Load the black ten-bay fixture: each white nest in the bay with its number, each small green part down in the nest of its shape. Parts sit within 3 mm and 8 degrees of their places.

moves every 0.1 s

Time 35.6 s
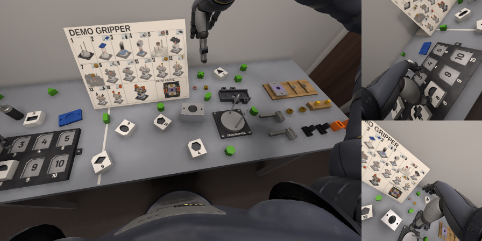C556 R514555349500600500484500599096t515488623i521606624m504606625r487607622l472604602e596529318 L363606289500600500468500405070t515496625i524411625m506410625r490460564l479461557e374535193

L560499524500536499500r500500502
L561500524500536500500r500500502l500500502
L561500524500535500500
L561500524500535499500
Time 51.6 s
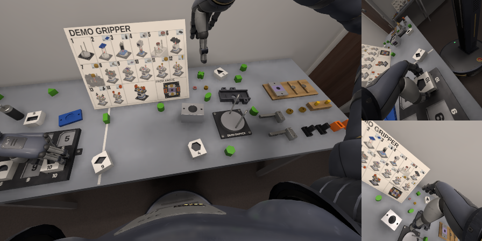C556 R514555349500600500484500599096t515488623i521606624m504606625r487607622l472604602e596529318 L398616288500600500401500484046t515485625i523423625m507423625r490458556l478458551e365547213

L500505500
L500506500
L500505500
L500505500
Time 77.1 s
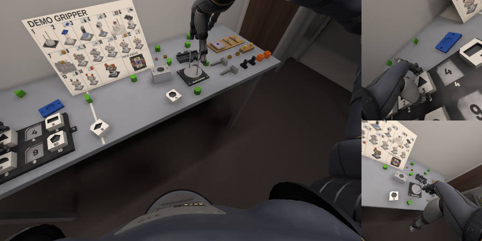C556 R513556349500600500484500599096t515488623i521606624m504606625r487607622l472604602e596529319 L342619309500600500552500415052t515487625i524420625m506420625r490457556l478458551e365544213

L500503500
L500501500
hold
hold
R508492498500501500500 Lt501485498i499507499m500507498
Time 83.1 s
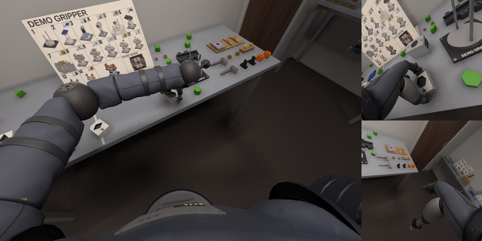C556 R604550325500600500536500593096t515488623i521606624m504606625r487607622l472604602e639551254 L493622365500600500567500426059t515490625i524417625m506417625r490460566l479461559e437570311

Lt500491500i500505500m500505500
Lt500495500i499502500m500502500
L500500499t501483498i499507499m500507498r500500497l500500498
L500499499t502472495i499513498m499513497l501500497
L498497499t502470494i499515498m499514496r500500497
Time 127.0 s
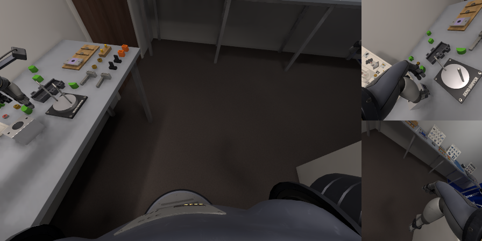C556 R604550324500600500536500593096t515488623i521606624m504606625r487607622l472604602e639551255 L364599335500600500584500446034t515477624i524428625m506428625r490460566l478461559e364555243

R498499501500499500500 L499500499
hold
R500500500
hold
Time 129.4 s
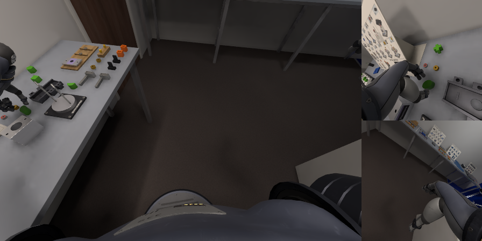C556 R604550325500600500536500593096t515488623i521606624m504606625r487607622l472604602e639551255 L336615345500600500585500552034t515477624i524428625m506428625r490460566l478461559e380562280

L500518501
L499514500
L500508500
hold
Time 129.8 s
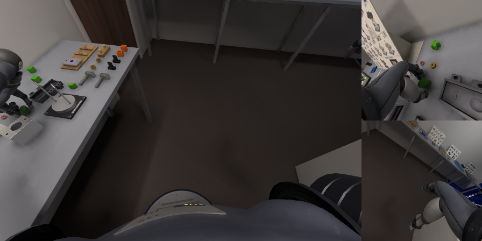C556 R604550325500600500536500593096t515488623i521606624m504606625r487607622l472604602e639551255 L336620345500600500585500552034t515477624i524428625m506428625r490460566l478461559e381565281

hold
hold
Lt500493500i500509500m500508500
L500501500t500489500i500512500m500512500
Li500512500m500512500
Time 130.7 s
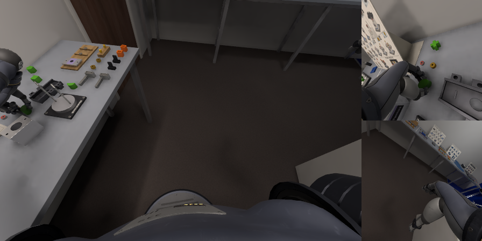C556 R604550325500600500536500593096t515488623i521606624m504606625r487607622l472604602e639551255 L336620345500600500586500552019t515471624i524438625m506437625r490460565l479461559e381565281

L504481488500511500500t502480493r500500497
L508471480500518500500t502480493i498512496m500510496r500500497l501500498
L511466474500524499500l501500498
L513464469500528499500r500500497l500500498
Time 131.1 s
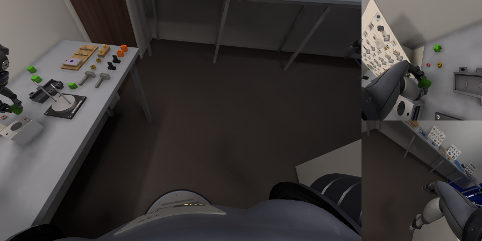C556 R604550325500600500536500593096t515488623i521606624m504606625r487607622l472604602e639551255 L340609338500600500596501529018t515470624i524438625m506437625r490460561l479461555e370561264

L516464462500532499500r500500497l500500498
L519466456500536499500
L519478455500538499500r500499498l500499498
L518491459500537499500
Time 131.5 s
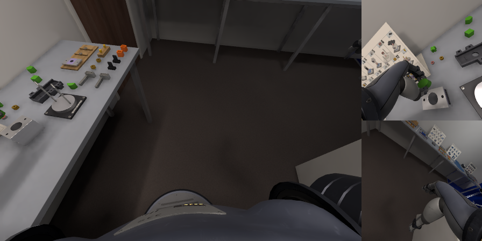C556 R604550325500600500536500593096t515488623i521606624m504606625r487607622l472604602e639551255 L347596320499600500598501479018t515470624i524438625m507437625r490460558l479460553e363553234

L514503470500529499500
L509510482500519499500r500499499l500499499
L504509492500510499500
hold
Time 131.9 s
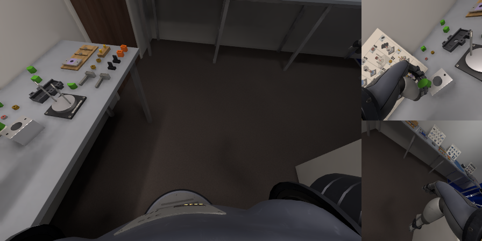C556 R604550325500600500536500593096t515488623i521606624m504606625r487607622l472604602e639551255 L351598311500600500587500450018t515470624i524438625m507437625r490459557l478459552e364548218

L500501500r499499499l500499499
hold
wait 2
B500500501
B500500507
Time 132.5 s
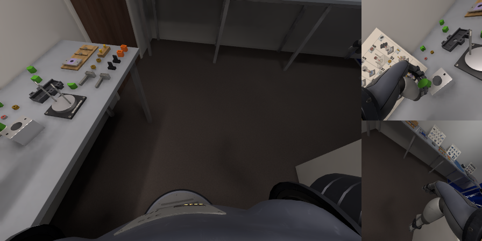C556 R604550325500600500536500593096t515488623i521606624m504606625r487607622l472604602e639551255 L351599311500600500586500449018t515470624i524438625m507437625r490458556l478458551e364548217

B500500517
B500500527
L499500499 B500500536
R499500501 B500500544
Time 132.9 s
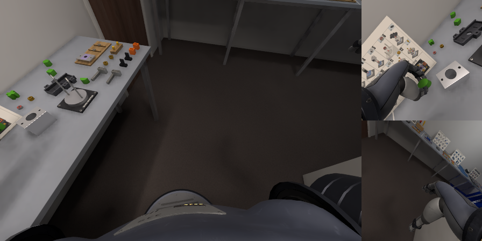C556 R604550325500600500536500593096t515488623i521606624m504606625r487607622l472604602e639551253 L351598311500600500586500449018t515470624i524438625m507437625r490458556l478458551e364548220

R499500501 L499500498 B500500552
B500500559
R499499500 B500500566
B500500571
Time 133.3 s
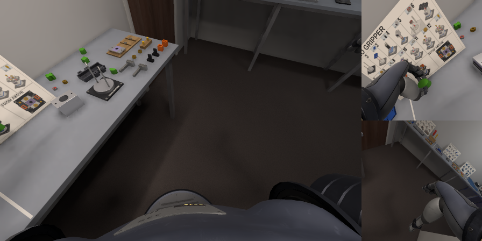C556 R604550325500600500536500593096t515488623i521606624m504606625r487607622l472604602e640551252 L351598311500600500586500449018t515470624i524438625m507437625r490458556l478458551e364548220

L500500499500499500500 B500500575
B500500578
R500500500 B500500581
B500500583
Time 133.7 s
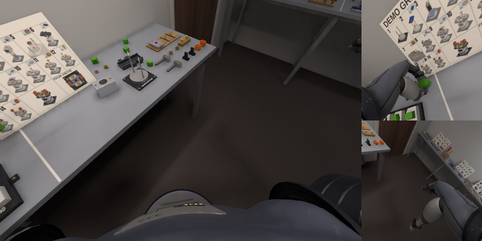C556 R604550325500600500536500593096t515488623i521606624m504606625r487607622l472604602e640551251 L351598310500600500587500450018t515470624i524438625m507437625r490458556l478458551e364548221

Lt501480493m499510497r500499499 B500500583
B500500582
B500500579
L500499500 B500500576
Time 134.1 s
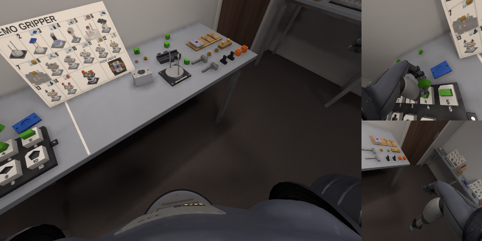C556 R604550325500600500536500593096t515488623i521606624m504606625r487607622l472604602e640551252 L351599310500600500587500450017t515470624i523438625m506437626r490457556l478458551e364548221

B500500572
B500500568
B500500561
B500500554
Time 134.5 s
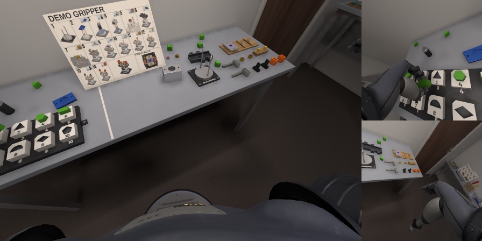C556 R604550325500600500536500593096t515488623i521606624m504606625r487607622l472604602e639551256 L351598310500600500587500450017t515470624i523438625m506437626r490457556l478458551e364548217

B500500546
R501500499 L501500501 B500500538
B500500530
B500500521
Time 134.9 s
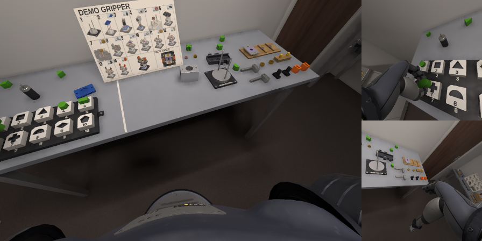C556 R604550325500600500536500593096t515488623i521606624m504606625r487607622l472604602e639551254 L351599311500600500587500450017t515470624i523438625m506437626r490457556l478458551e364548218

B500500511
R501500499 L501499501
hold
L501500501500501500500
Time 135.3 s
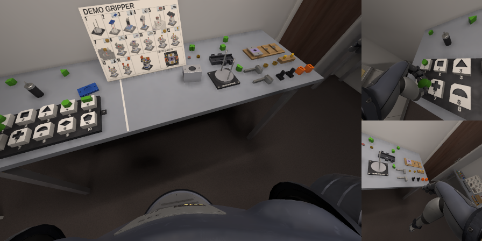C556 R604550325500600500536500593096t515488623i521606624m504606625r487607622l472604602e639551255 L351598311500600500587500450017t515470624i523438625m506437626r490457556l478458551e364548217

L500500500
R500500500
hold
hold
L496500499500505500500
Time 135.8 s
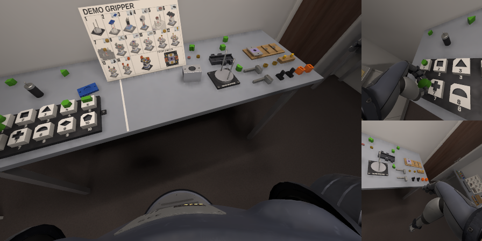C556 R604550325500600500536500593096t515488623i521606624m504606625r487607622l472604602e639551255 L351598311500600500586500449017t515470624i523438625m506437626r490457556l478458551e364548217

L491500498500511500500
L483500495500520500500
L477501494500529500500
L472502493500533500500
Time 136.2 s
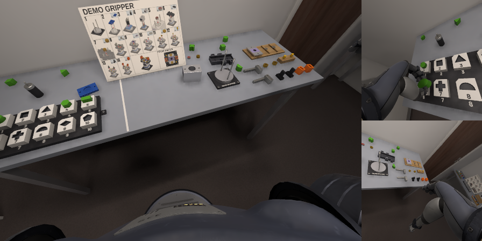C556 R604550325500600500536500593096t515488623i521606624m504606625r487607622l472604602e639551255 L346599310500600500573500432017t514470624i523438625m506437626r490457556l478458551e365545211

L471504494500533500500
L475513495501528500500
L482524496501521500500
L489526497501513501500
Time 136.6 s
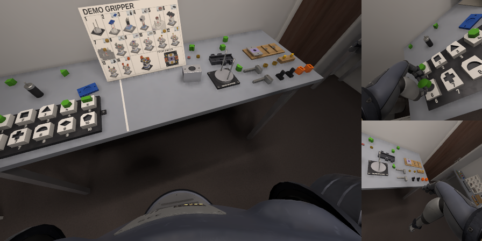C556 R604550325500600500536500593096t515488623i521606624m504606625r487607622l472604602e639551255 L335604307501600500534499406017t514470624i523438625m506437626r490457556l478458551e366545209

L496521499
L500512500i499511497m500511495
L500504500500500500500
hold
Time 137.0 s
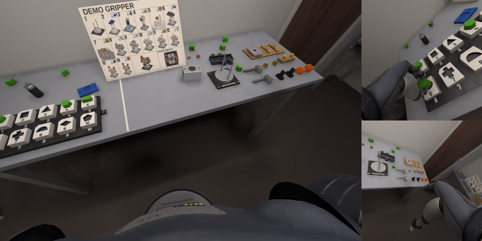C556 R604550325500600500536500593096t515488623i521606624m504606625r487607622l472604602e639551255 L334610307500600500530500404017t514470624i524438626m506438625r490457556l478458551e366545210

hold
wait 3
L500500499
hold
hold
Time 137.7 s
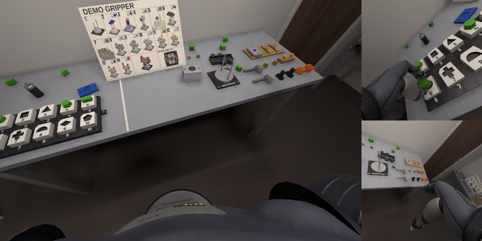C556 R604550325500600500536500593096t515488623i521606624m504606625r487607622l472604602e639551255 L334610307500600500530500404017t514470624i524438626m506438625r490457556l478458551e366545210

L500502500500498500500
L500504500500496500500
L500505500
L500505500
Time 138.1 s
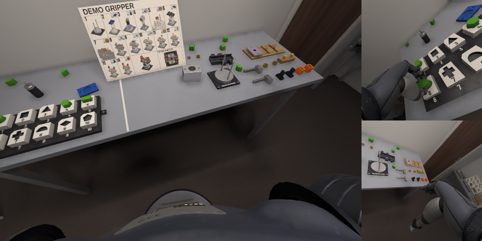C556 R604550325500600500536500593096t515488623i521606624m504606625r487607622l472604602e639551255 L333612307500600500533500406017t514470624i524438626m506438625r490457556l478458551e366545210

L500506500
L500506500
L500506500
L500504500
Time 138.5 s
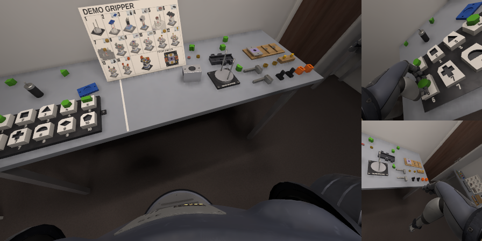C556 R604550325500600500536500593096t515488623i521606624m504606625r487607622l472604602e639551255 L333614307500600500533500406017t514470624i524438626m506438625r490457556l478458551e365545211

L500502500
hold
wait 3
Rr500497501 Lt503479493
Ri501500500m501500500r500476499l501488505
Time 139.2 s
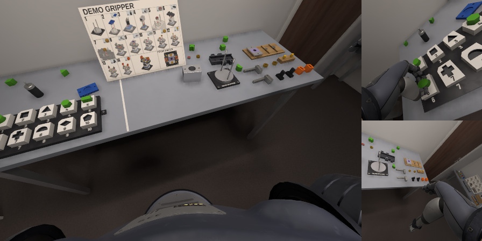C556 R604550325500600500536500593096t515488623i521606624m504606625r487606622l472604602e639551255 L333615307500600500533500406017t515470624i524438626m506438625r490457556l478458551e365545211

Ri502500500m502500500r501442481l504457504
Ri502500500r502441455l507438480
Rr503463450l505451456
Rr501490469l503479458
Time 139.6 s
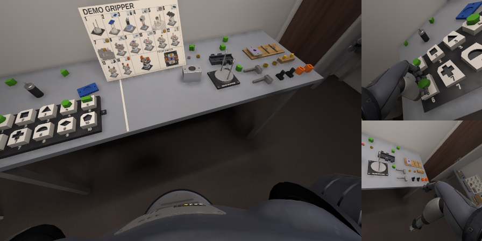C556 R604550325500600500536500593096t515488623i523606624m506606625r490540575l478538574e639551255 L333615307500600500533500406017t515470624i524438626m506438625r490457556l478458551e365545211

Rr501499490l500499477
Rr500500498l501500495
Rr500501495l501501497
hold
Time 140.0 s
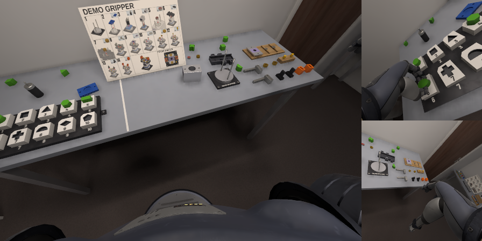C556 R604550325500600500536500593096t515488623i523606624m506606625r490540568l479539561e639551255 L333615307500600500533500406017t515470624i524438626m506438625r490457556l478458551e365545211

R499500501500500501500r500500498
R497499502500501503500r500500499l500500499
R495499504500501505500
R494499507500502507500
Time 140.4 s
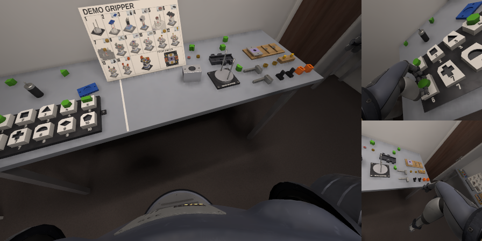C556 R603550326496600500536501593096t515488623i523606624m506606625r490540566l479539560e639551256 L333615307500600500533500406017t515470624i524438626m506438625r490457556l478458551e365545211

R492499510500503509500
R489499512500504512500
R487498513499505514500
R484497515499506517500
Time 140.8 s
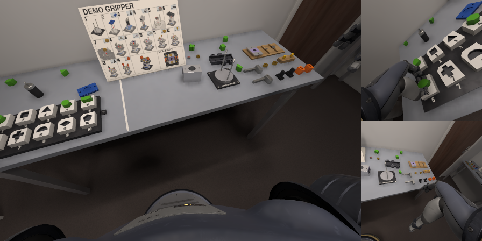C556 R597549330479598500541508591096t515488623i523606624m506606625r490540566l479539560e638549259 L333615307500600500533500406017t515470624i524438626m506438625r490457556l478458551e365545211

R482496517498507519500
R481494519497508522500
R479492521496510524500
R478491522494512526500
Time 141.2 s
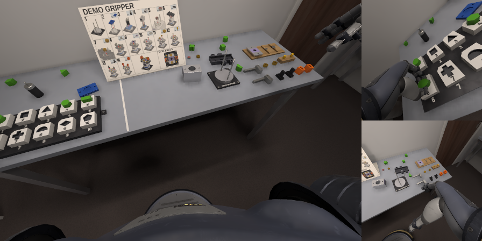C556 R588546339450586500546527585096t515488623i523606624m506606625r490540566l479539560e638547264 L333615307500600500533500406017t515470624i524438626m506438625r490457556l478458551e365545211

R478489524493513527500
R477487527491514529500
R477485529489516531500
R478484531486517533500
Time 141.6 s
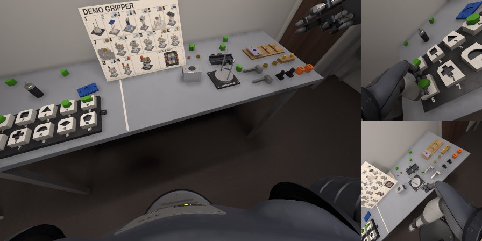C556 R577540350419558504545557569096t515488623i523606624m506606625r490540566l479539560e636545272 L333615307500600500533500406017t515470624i524438626m506438625r490457556l478458551e365545211

R480482533484519534500
R482481536481520535500e492494520
R485481539478521536500e491493521
R488481542476522538500e491495520
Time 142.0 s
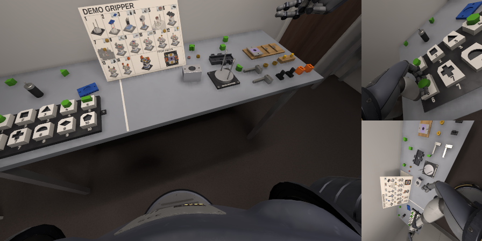C556 R567528368403508524516593532096t515488623i523606624m506606625r490540566l479539560e632542281 L333615307500600500533500406017t515470624i524438626m506438625r490457556l478458551e365545211

R491482544473522539500e490498521
R495484547470522539500e488497523
R499487549468522540500e487497523
R503490550466522541500e486498523
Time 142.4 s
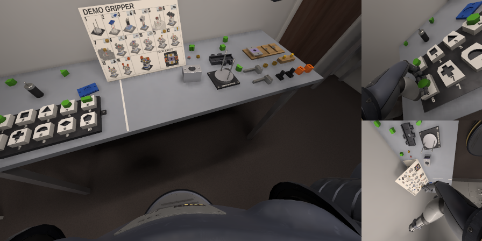C556 R566521390423475559462592490096t515488623i523606624m506606625r490540566l479539560e627541291 L333615307500600500533500406017t515470624i524438626m506438625r490457556l478458551e365545211

R506494551464521542500e485500523
R509498552463520543500e484499522
R512502552463519544500
R504499545466517545500
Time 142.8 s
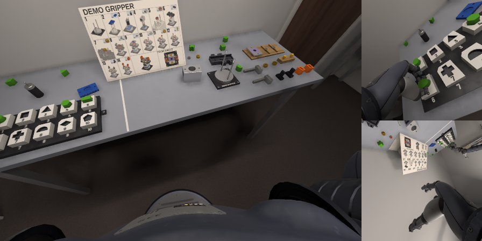C556 R572520414462480590412537471096t515488623i523606624m506606625r490540566l479539560e619541302 L333615307500600500533500406017t515470624i524438626m506438625r490457556l478458551e365545211

R486492535470514545500e486502516
R474489528473512546500e488498512
R471493524472510546500e488498511 Lt504479493i497511496
R473502522470510546500e488500512
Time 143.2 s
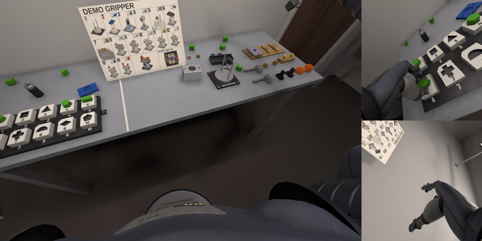C556 R563518427484504599408463487096t515488623i523606624m506606625r490540566l479539560e613540308 L333615307500600500533500406017t516470624i524438626m506438625r490457556l478458551e366546211

R475512521468510546500e488500511
R477522519466510545500
R476530515465510543500
R483531514468514537500
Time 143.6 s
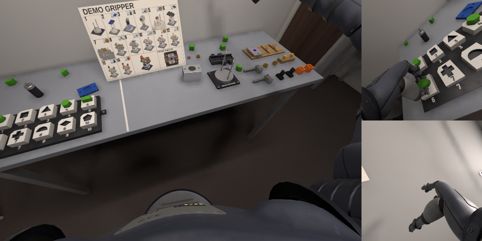C556 R553530434484544588451419531096t515488623i523606624m506606625r490540566l479539560e607540313 L333615307500600500533500406017t516470624i523438626m506438625r490457556l478458551e365545211

R497525515472519528500
R507521514475521520500e484490510
R509522508475521515500
R507525502475520512500 Lt501479493m499509496
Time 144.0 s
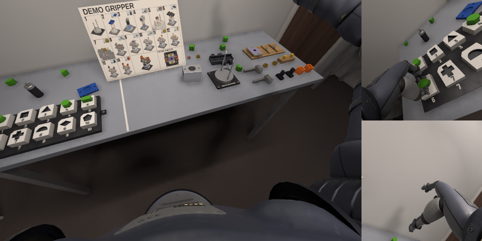C556 R556541439491571570490430571096t515488623i523606624m506606625r490540566l479539560e601536317 L333615307500600500533500406017t516470624i523438626m506438625r490457556l478458551e365545211

R511518497476519506500
R519506493477516498500
R522497488477513494500e482475503
R518493482477510494500e482474501
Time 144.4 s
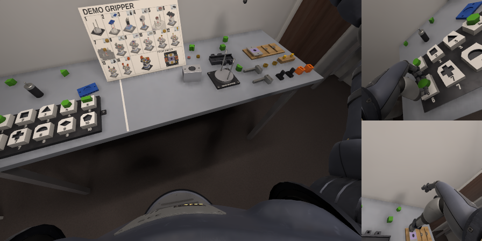C556 R564545434505590542508457590096t515488623i523606624m506606625r490540566l479539560e594529319 L333615307500600500533500406017t515470624i523438626m505438625r490457556l478458551e365546211

R514494481480510497500
R514501486485516502500
R515508491489523507500e483502508
R515511492491526508500e483507509
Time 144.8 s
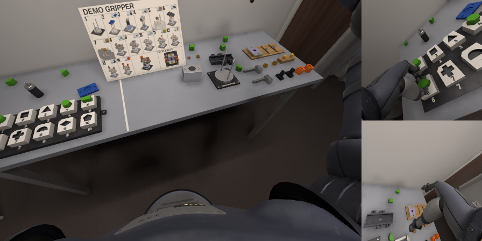C556 R570546427507598520534478592096t515488623i523606624m506606625r490540566l479539560e587524321 L333615307500600500533500406017t515470624i523438626m505438625r490457556l478458551e365545211

R514513491492525507500e484507509
R512511489493524505500e485506507
R510511488494522504500e487506506
R509510489495520504500e488505505 Lt501479493
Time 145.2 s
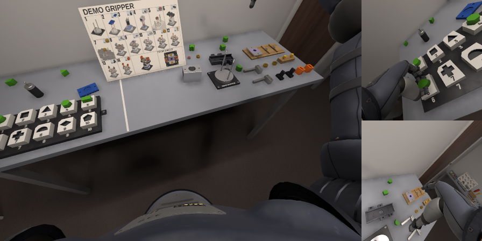C556 R574551423504599510561490578096t515488623i523606624m506606625r490540566l479539560e581527324 L333615307500600500533500406017t515470624i523438626m505438625r490457556l478458551e365545211

R508510490495518504500e488505504
R506509490496516503500e490504504
R504507490496513502500e492504503
R503506492497511501500
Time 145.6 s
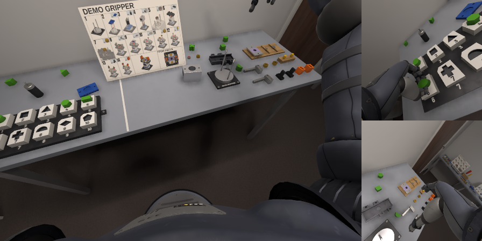C556 R577554418501600502580498560096t515488623i523606624m506606625r490540566l479539560e577529326 L333615307500600500533500406017t515470624i523438626m505438625r490457556l478458551e365545211

R503505494498508501500
R502504495498506501500
R502502497499504500500
R500500499
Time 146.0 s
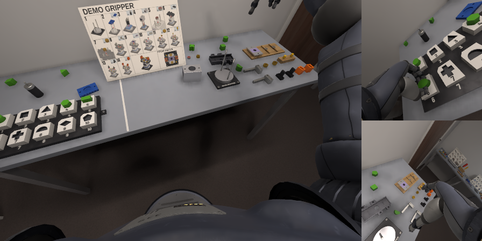C556 R578556416500600500585500553096t515488623i523606624m506606625r490540566l479539560e576529326 L333615307500600500533500406017t515470624i523438625m505438625r490457556l478458551e365545211

hold
Lt500479493i499511497
hold
hold
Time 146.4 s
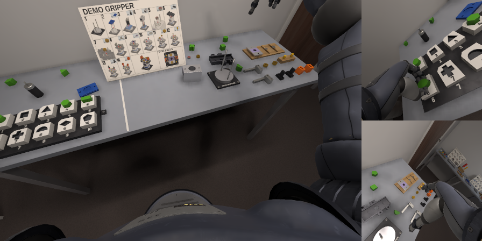C556 R578556416500600500585500553096t515488623i523606624m506606625r490540566l479539560e576529326 L333615307500600500533500406017t514470624i524438626m506438625r490457556l478458551e365545211

R500517500t500502501i500496501m500498500 Lt501482495i499509497m500508497
R500534500t500510501i500486501m500489500 L500499500t501493498i499504499m500504499
R501547500t500511501i500486501m500488500 Lt501500500i500499500m500499500
R501551500t500513501i501489500m500488500 L501498500t500502500i500498500m500498500
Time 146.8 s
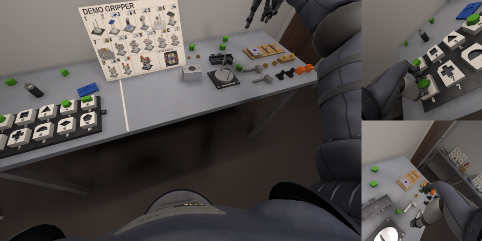C556 R578571416501600500584499554081t515498624i523592626m506595625r490540566l479539560e581536326 L333615307500600500533500406020t514472624i524437626m506436626r490457556l478458551e365545211

R500553500t500512500i501489500m500488500 L500497500t500503500i500497500m500497500
R499552500t500512500i500489500m500488500 L500495500t500504500i500496500m500496500
R500552500t500511500i500489500m500488500 L500490500t501507500i500491500m500492500r500501504l500502503
R500552500t500511500i500488500m500488500e504522500 L502483499t501505500l500501503
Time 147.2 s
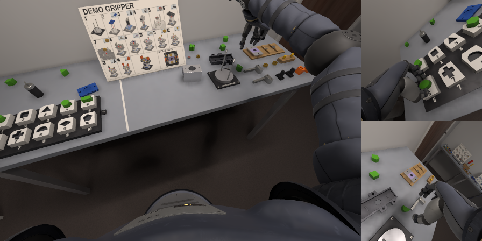C556 R578594416500600500584499554052t515512625i524578626m506581625r490540566l479539560e585547326 L334611307500600500533500406033t514477624i524430626m506430626r490458558l478459552e366545210

R500551500t500510500i500490500m500488500 L510470496500501500500r500502507l501502506
R501547499t500510500m500495500 L520459491500503500500r500501504l501500503e506494481
R501535499t500503500i500497500m500495500 L533453485500504500500r500500504l500500503e509494474
R501522500t500503500 L545451480500505500500r500500502l500500502
